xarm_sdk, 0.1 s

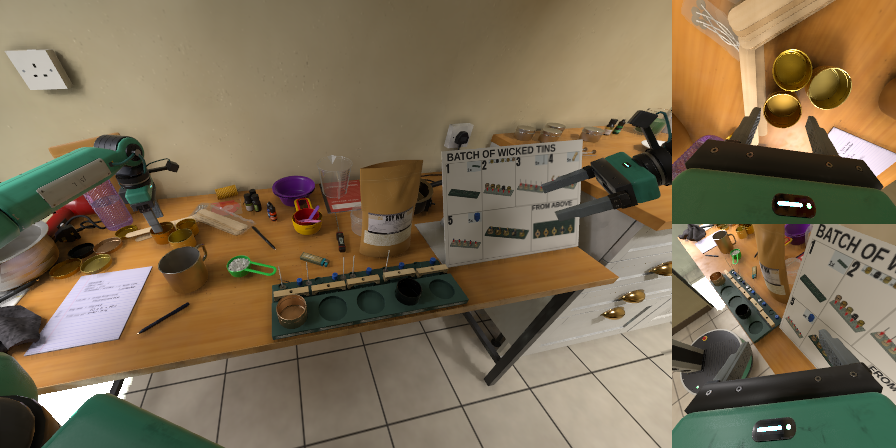R 697 -263 233, 3 77 -64, 100 -4 0, 100. L 539 696 69, 0 0 -100, -71 -70 0, 67. Base. Head 18 38. Camera 137 28 519, 75 24 -62, 31 -95 0
right.set_servo_cartesian([696.9, -262.8, 233.3, -179.6, -50.2, 87.3])
right.set_gripper_position(773)
left.set_servo_cartesian([538.7, 696.4, 69.0, 179.9, -0.1, -45.4])
left.set_gripper_position(520)
base.move(0.0, 0.0, 0.0)
head.move(17.9, 37.9)

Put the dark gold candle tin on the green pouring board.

right.set_servo_cartesian([697.1, -262.7, 233.2, -179.6, -50.3, 87.3])
left.set_servo_cartesian([539.1, 697.0, 63.4, 179.9, -0.1, -45.4])
left.set_gripper_position(547)
head.move(17.8, 38.0)
